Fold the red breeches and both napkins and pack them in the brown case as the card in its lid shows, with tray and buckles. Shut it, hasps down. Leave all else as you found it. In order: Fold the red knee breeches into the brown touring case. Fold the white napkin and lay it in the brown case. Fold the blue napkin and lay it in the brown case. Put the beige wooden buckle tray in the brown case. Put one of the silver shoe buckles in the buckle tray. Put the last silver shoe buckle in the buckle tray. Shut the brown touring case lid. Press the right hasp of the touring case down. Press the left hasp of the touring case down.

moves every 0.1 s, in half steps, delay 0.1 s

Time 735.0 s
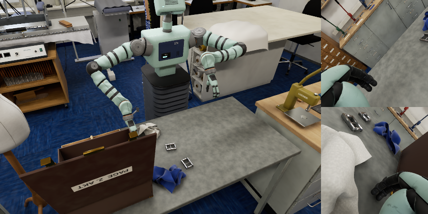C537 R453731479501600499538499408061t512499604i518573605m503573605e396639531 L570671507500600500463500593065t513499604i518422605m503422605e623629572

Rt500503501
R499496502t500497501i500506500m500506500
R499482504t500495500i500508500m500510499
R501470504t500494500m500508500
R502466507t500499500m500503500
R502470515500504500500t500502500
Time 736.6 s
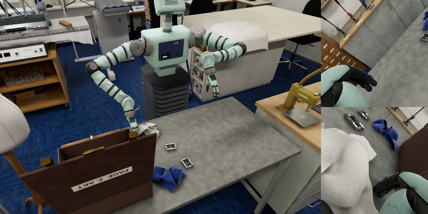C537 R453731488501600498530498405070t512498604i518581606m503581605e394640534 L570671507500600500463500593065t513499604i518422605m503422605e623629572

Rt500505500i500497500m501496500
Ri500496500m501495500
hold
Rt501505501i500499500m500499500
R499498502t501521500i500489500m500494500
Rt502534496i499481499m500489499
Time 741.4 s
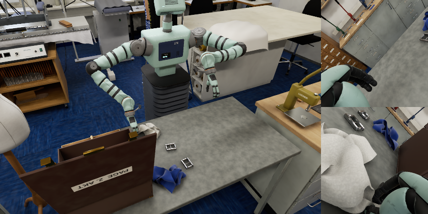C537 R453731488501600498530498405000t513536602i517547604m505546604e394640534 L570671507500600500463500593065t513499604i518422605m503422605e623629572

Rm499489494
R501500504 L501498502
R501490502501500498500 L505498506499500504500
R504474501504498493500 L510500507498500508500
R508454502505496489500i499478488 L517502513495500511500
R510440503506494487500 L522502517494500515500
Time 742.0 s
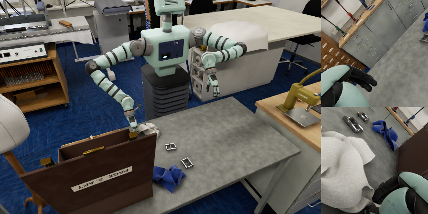C537 R454729487503600500531499405000t514536603i517547604m505546604e393638535 L571672507497600500462499593065t513499604i518422605m503422605e625630574

R512430503507494483500 L525502520493500517500
R514424502508494481500 L527504521492500519500
R516424501508492481500 L526506518492498521500
R519424499508494481500 L524506517492498519500
R519424499508498481500 L522506519493500517500
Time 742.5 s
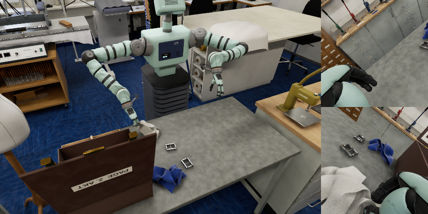C537 R458710488518598507536500407000t514536603i517547604m505546604e391622536 L577673511481598492462500592065t513499604i518422605m503422605e632635587

R521424500505498483500 L522506519493500517500
R522422502503500482500 L522506519493500517500
R522422502503502482500 L520508518494500515500
R525422501503502484500 L517508520494500515500
R527424502503502484500 L517506520494500515500
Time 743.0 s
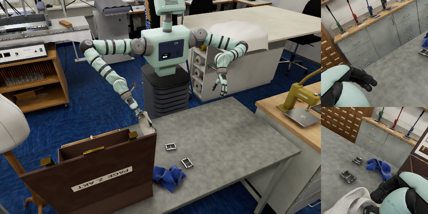C537 R464689488534593511537498407000t514536603i517547604m505546604e391609541 L583675516466593486462500592065t513499604i518422605m503422605e637638601

R529426502503500482500 L518506518494500515500
R529428500503500482500 L516508517494500515500
R533430501503502484500 L516508517495500515500
R535434502503502484500 L516506517495500515500
R535438502503502484500 L514506517494500515500
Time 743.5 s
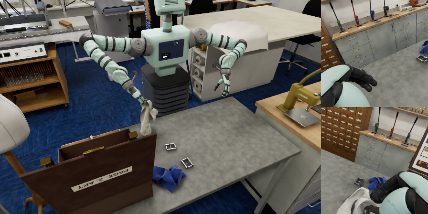C537 R472669487548587513535495406000t514536603i517547604m505546604e391602545 L587678520453586481462500592065t513499604i518422605m503422605e639638613

R537442502503502484500 L514506515492500514500
R541446502501502488500 L515506513494500515500
R547448503500500492500 L516506511493500517500
R549450504500500494500 L514506510493500517500
R553450505500502494500 L513506512493500517500
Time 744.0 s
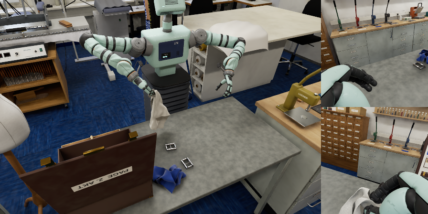C537 R484654487558580514533493406000t514536603i517547604m505546604e391602543 L591680523441577476462500592065t513499604i518422605m503422605e640638622

R555452504500502492500 L511506512492500519500
R559454505500502492500e521514458 L511506512492500519500
R563454506498502491500 L511506512493500517500
R565456507498502493500 L512506510493500517500
R567460505500502494500 L510506509493500517500e502486507
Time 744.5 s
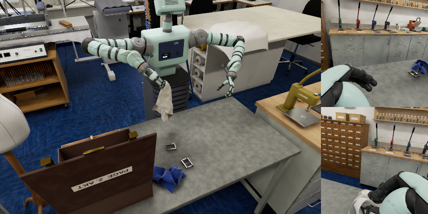C537 R500641488563576513530491405000t514536602i517547604m505546604e397606533 L594682526429565471462500592065t513499604i518422605m503422605e640637628

R571462506500502492500 L510506509493500517500e499506512
R573464507500502492500 L510504507493500517500
R573466507500502494500 L510504507493500517500
R569472508498502493500 L506504508494500515500
R558478509498502493500 L504504507494500513500
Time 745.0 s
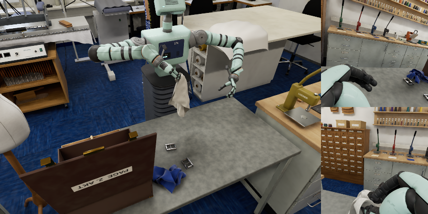C537 R521631489568572512528490405000t514536602i517547604m505546604e411610517 L596683527420550467462500592065t513499604i518422605m503422605e638643633

R542484506 L503502505495500511500
R526488503 L501500504496500507500
R510494503501502498500
R499496502
hold
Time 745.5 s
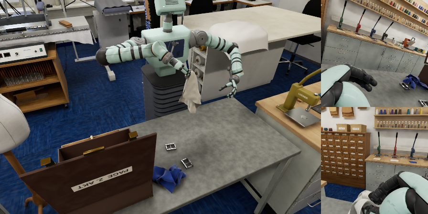C537 R532627490570570511526488404000t514536602i517547604m505546604e421611510 L598684528416542465462500592065t513499604i518422605m503422605e635653637

hold
hold
hold
R495498503 L498496501
L496496501
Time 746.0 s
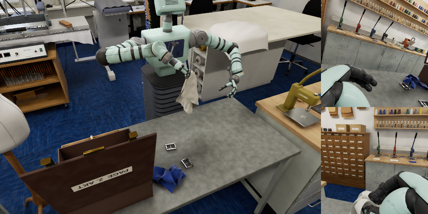C537 R532627490571570511526488404000t514536602i517547604m505546604e421612510 L598684528416542465462500592065t513499604i518422605m503422605e635653637

hold
R498498501
hold
hold
hold
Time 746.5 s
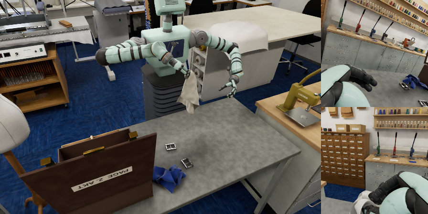C537 R531628490571570511526488404000t514536602i517547604m505546604e420612510 L597684528416542465462500592065t513499604i518422605m503422605e635653636

hold
hold
hold
hold
hold
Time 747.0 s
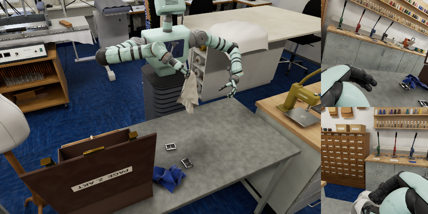C537 R531628490571570511526488404000t514536602i517547604m505546604e420612510 L597684528416542465462500592065t513499604i518422605m503422605e635653636

hold
hold
hold
hold
hold
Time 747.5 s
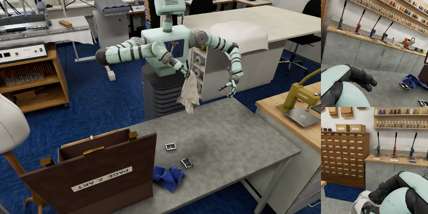C537 R531628490571570511526488404000t514536602i517547604m505546604e420612510 L597684528416542465462500592065t513499604i518422605m503422605e635653636

hold
hold
hold
hold
hold
